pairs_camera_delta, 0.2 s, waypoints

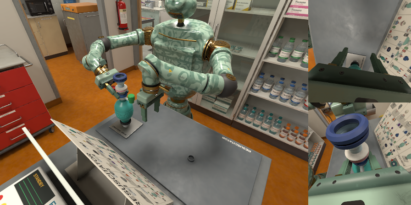R -149 -42 708, 68 73 -10, -60 47 -64, 45. L -14 47 651, -2 80 60, -62 46 -63, 69. Base. Camera 625, 2 -79 -61

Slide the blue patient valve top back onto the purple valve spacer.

R: position x=+0 y=-3 z=-2 rotation rx=-0.2 ry=-0.2 rz=+0.0 grip=-10 | L: position x=+1 y=-1 z=+0 | base forward=+0 left=+1 turn_left=+0.0
